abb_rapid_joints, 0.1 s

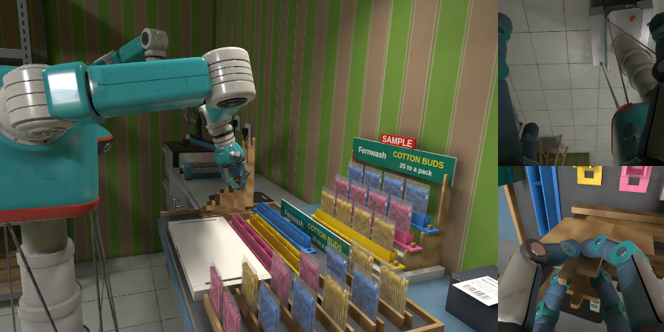R joints 97 36 -91 99 -103 72 137, 499 -74 115, 34 -3 -94, -60 77 -24, 6, tips 0 -9 122, 10 0 123, 0 10 123, -10 0 123. L joints 97 80 -58 122 -59 103 18, 333 269 321, 0 0 -100, 62 -78 0, 126, tips 0 73 123, 73 0 123, 0 -73 123, -73 0 123. Torso joints 440. Base. Camera 108 -936 372, 43 88 -21, 90 -43 3
T_ROB_R: MoveAbsJ [97.0,36.0,-91.3,99.1,-102.8,72.1,136.9], vmax, fine, tool0;
T_ROB_R: g_MoveTo 5.7;
T_ROB_R: Set_thumb [0.0,-9.5,122.3];
T_ROB_R: Set_index [9.5,0.0,122.9];
T_ROB_R: Set_middle [0.0,9.6,122.9];
T_ROB_R: Set_ring [-9.5,0.0,122.9];
T_ROB_L: MoveAbsJ [96.8,80.1,-58.0,122.3,-59.0,102.7,17.6], vmax, fine, tool0;
T_ROB_L: g_MoveTo 126.1;
T_ROB_L: Set_thumb [0.0,72.7,123.1];
T_ROB_L: Set_index [72.8,0.0,123.1];
T_ROB_L: Set_middle [0.0,-72.8,123.1];
T_ROB_L: Set_ring [-72.8,0.0,123.1];
Set_torso [440.0];
Set_base [0.0,0.0,0.0];

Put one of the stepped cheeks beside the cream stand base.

T_ROB_R: MoveAbsJ [98.6,40.4,-89.9,103.3,-100.8,73.7,136.2], vmax, fine, tool0;
T_ROB_R: g_MoveTo 0.0;
T_ROB_R: Set_thumb [0.0,5.3,113.0];
T_ROB_R: Set_index [-13.4,0.0,106.9];
T_ROB_R: Set_middle [0.0,-12.5,107.7];
T_ROB_R: Set_ring [12.3,0.0,107.7];
T_ROB_L: MoveAbsJ [96.8,80.0,-58.0,122.3,-59.0,102.7,17.7], vmax, fine, tool0;
Set_base [0.2,0.0,0.0];
